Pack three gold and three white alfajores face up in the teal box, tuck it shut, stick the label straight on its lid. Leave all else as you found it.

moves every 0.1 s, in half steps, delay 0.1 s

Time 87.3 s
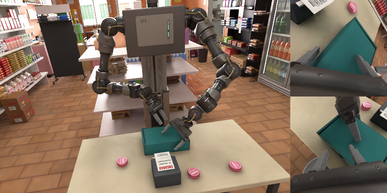C525 R514660491548576456453479414060e418612542 L519671462433574493451463579109e609591501

R444490401461472519500 L530456503497502497500
R467488390460470518500 L554440506491508498500e567462504
R491488384461470516500 L573440512484514497500e581454511
R505486381461472516500 L586452518476522494500e586452521
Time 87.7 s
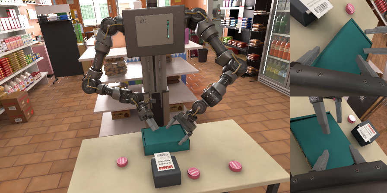C525 R503657468549568445477449417060e406605529 L528662463434575492453467582108e617586502

R512486385460472515500 L592464521471528490500
R516486390460472515500 L589470524470530489500
R516492401463476515500 L580472521473528489500
R513506423474484511500 L565478521478524491500
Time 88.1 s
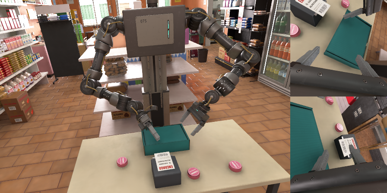C525 R506655444554556437500425434060e409602513 L547653467438578489469489595108e635576507

R509518446486490506500 L548484516484518494500
R504516474493496502500 L523492507491508498500
hold
L499498501500500500500
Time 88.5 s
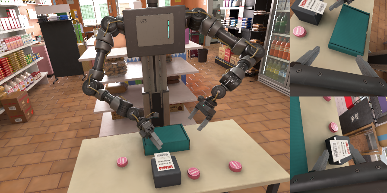C525 R508658434556552435508419442060e415601507 L555651469440579487479500598108e643570512

hold
R500500497 L500500500500500500460
R502506489 L500502500500500500460
R505512480 L500500500500500500460
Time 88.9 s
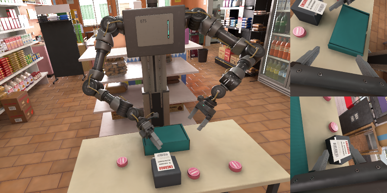C525 R507658434555552435507419442060e415601507 L555650469440579487479500598108e643570512

R503516479
R502516480 L500500500500500500460
R501512484 L500500500500500500460
R501508490 L500500500500500500460
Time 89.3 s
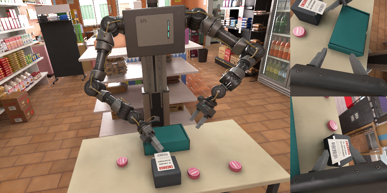C525 R508661429555552435507419442060e418601505 L555650469440579487479500598068e643570512

L500500500500500500460
L500500500500500500460
L499500501500500500463
hold
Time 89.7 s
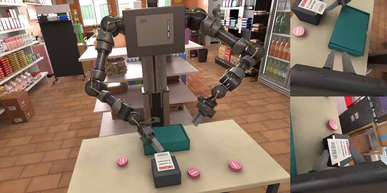C525 R508662428555552435507419442060e419601504 L555651469440579487479500598016e643570512

hold
hold
R500500500500500500460
R500500500500500500460
R500500500500500500460
